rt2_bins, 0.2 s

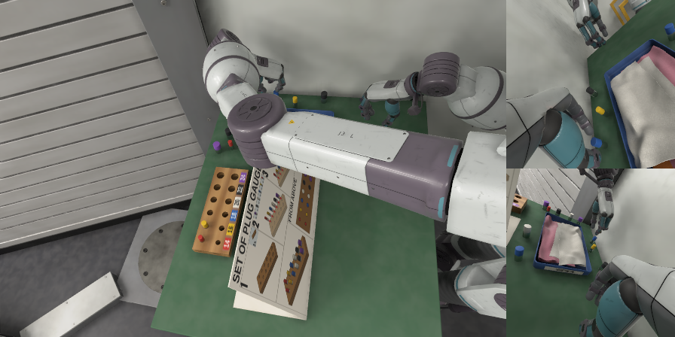R 442 -101 88, 0 -1 -100, 100 9 0, 36, tips 21 29 154, 30 86 154, 6 86 154. L 797 15 81, 18 -16 -97, 64 77 -1, 14, tips 21 -33 153, 23 -82 155, 9 -54 92. Base. Camera 122 564 945, 47 -27 -84, -68 -72 -14

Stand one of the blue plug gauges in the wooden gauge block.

0 128 128 128 128 128 128 177 128 128 128 128 128 128 128 128 128 130 116 121 129 128 127 225 128 128 128 128 128 128 128 128 128 128 128 128
